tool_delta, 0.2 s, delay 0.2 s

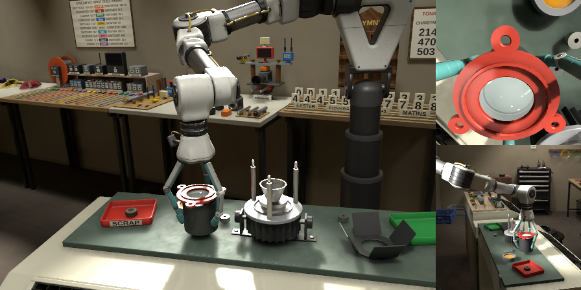R -64 458 850, 0 100 0, 96 0 27, 73, tips 0 -43 199, 38 23 199, -37 22 199. Base. Camera 1364, -2 32 95, 100 5 0

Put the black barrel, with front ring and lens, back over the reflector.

R495510384500500500485t500517497i478486495m521488496 B500500500
